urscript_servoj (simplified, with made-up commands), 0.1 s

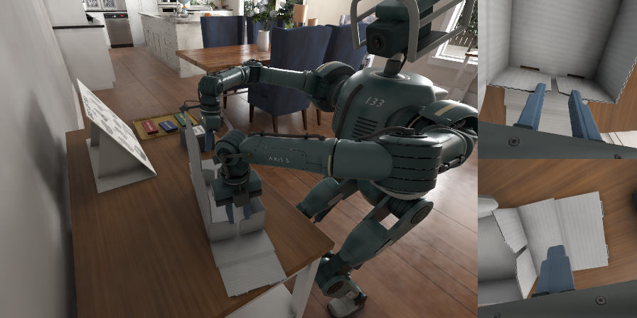R joints 94 42 -89 89 93 -83 48, 534 -189 101, 13 13 -98, 0 -99 -13, 0. L joints 105 24 -112 75 112 -82 -45, 529 131 78, -8 0 -100, -100 2 8, 31. Torso joints 251. Base. Camera 681 558 551, -28 -79 -55, -95 32 2
right: servoj([1.6453, 0.7346, -1.5570, 1.5599, 1.6199, -1.4561, 0.8374])
right: rq_move(255)
left: servoj([1.8380, 0.4143, -1.9540, 1.3172, 1.9466, -1.4297, -0.7783])
left: rq_move(184)
set_torso([0.251])
set_base([0.000, 0.000, 0.0000])

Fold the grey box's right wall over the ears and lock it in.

right: servoj([1.6604, 0.7912, -1.6081, 1.4907, 1.6569, -1.5175, 0.6784])
left: servoj([1.8171, 0.4073, -1.9627, 1.3014, 1.9406, -1.4183, -0.7881])
left: rq_move(175)
set_torso([0.248])
set_base([0.000, 0.000, -0.0001])
